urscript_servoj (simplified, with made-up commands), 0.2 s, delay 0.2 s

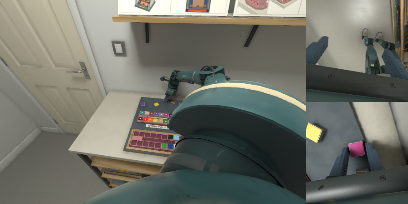R joints 53 71 -80 43 -63 55 -59, 421 -655 33, 26 10 -96, 34 -94 -1, 35. L joints -5 120 15 118 121 -84 32, 347 350 357, 0 0 -100, 0 -100 0, 110. Torso joints 494. Base. Head -52 41. Camera 81 -66 589, 47 -59 -66, -78 -62 0
right: servoj([0.9243, 1.2431, -1.4008, 0.7555, -1.1043, 0.9667, -1.0292])
right: rq_move(174)
left: servoj([-0.0893, 2.1016, 0.2704, 2.0613, 2.1112, -1.4575, 0.5591])
left: rq_move(0)
set_torso([0.494])
set_base([0.000, 0.000, 0.0000])
set_head([-0.9015, 0.7205])

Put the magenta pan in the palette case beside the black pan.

right: servoj([0.9301, 1.2421, -1.4058, 0.7581, -1.1169, 0.9684, -1.0189])
right: rq_move(255)
set_base([0.000, 0.000, -0.0002])
